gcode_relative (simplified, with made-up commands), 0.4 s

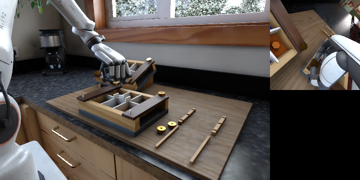R 557 239 86, -1 0 -100, 35 -94 0, 14, tips 24 41 154, 24 92 157, 9 61 105, -14 57 94, -30 55 85. Base. Camera 76 -392 334, 65 68 -33, 72 -70 -3

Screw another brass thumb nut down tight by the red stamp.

G91 G1 X0.2 Y-0.5 Z0.7 A-0.2 B0.3 C26.5 S11.4
M100 (thumb) 0.7 3.2 -0.1
M100 (index) -0.2 -4.7 0.0
